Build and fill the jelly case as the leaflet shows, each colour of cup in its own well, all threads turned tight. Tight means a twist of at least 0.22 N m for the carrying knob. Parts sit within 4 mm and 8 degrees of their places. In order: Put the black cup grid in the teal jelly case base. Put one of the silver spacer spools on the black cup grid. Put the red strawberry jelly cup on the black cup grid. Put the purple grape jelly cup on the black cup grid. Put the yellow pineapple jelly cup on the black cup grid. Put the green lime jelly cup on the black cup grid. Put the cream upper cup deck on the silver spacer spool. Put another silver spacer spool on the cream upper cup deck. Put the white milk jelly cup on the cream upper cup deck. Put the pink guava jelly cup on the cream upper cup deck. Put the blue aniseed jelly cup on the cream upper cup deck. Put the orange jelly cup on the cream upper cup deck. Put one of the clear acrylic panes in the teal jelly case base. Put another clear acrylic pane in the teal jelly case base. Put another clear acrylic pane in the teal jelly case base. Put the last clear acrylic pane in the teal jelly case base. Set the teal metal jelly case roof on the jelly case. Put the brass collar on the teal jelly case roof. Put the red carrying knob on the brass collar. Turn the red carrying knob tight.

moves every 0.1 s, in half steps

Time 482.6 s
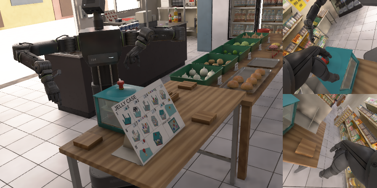C521 R383636575500600500556500417046t512499604i513579606m505536562r492533555l482533550e319581648 L481613641500600500594500535054t513494605i520427605m505428605r492466556l482467548e554582699

Ll500500501
hold
Ll501500501
hold
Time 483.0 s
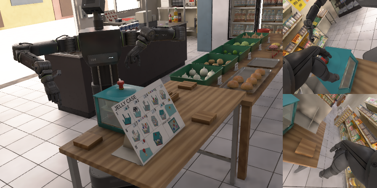C521 R383636575500600500556500417046t512499604i513579606m505536562r492533555l482533550e319581648 L481613641500600500594500535054t513494605i520427605m505428605r492466556l482467549e554582700

hold
hold
hold
hold
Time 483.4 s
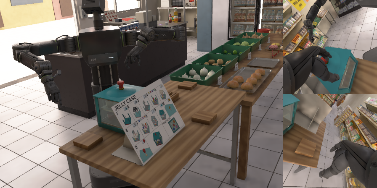C521 R383636575500600500556500417046t512499604i513579606m505536562r492533555l482533550e319581648 L481613641500600500594500535054t513494605i520427605m505428605r492466556l482467550e554582700

hold
hold
hold
hold
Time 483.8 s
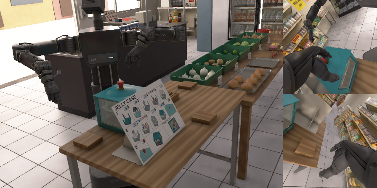C521 R383636575500600500556500417046t512499604i513579606m505536562r492533555l482533550e319581648 L481613641500600501594500535054t513494605i520427605m505428605r492466556l482467550e554582700

done
